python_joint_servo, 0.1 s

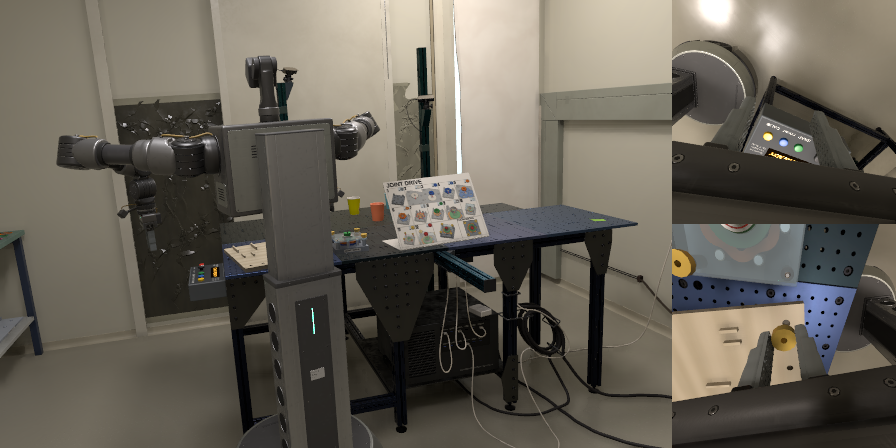R joints 101 44 -125 134 -64 -13 -102, 365 -297 115, 0 0 -100, -99 -11 0, 24. L joints 102 57 -116 125 -73 -3 66, 407 363 148, -1 -1 -100, 100 0 -1, 60. Torso joints 784. Base. Camera -1589 568 574, 89 -42 -20, -44 -90 -7
right.servo_j([1.755, 0.773, -2.187, 2.346, -1.117, -0.230, -1.775])
right.gripper.move(0.024)
left.servo_j([1.772, 0.991, -2.018, 2.179, -1.271, -0.051, 1.155])
left.gripper.move(0.060)
torso.move(0.784)
base.move(0.000, 0.000, 0.000)

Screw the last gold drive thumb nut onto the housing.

right.servo_j([1.714, 0.922, -2.154, 2.336, -1.166, -0.253, -2.233])
right.gripper.move(0.014)
left.servo_j([1.778, 0.992, -2.017, 2.179, -1.275, -0.045, 1.154])
torso.move(0.781)
